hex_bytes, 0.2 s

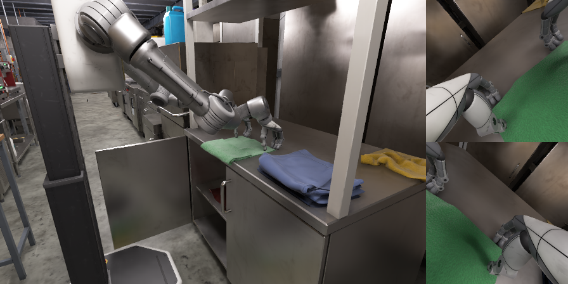R 264 403 1087, -5 100 -4, 84 6 54, 43, tips 14 21 134, 25 80 135, 6 80 135, -11 81 131. L 153 403 1286, -6 100 -2, -93 -6 -36, 43, tips 14 -21 134, 25 -80 135, 7 -80 135, -11 -81 131. Base. Camera 1280, -1 32 95, 100 2 0

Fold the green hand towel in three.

80180480680080080095280080080080080080080080080080080080080080080680080080096E7FD80A7F38008008007F38037FF800800800800800800
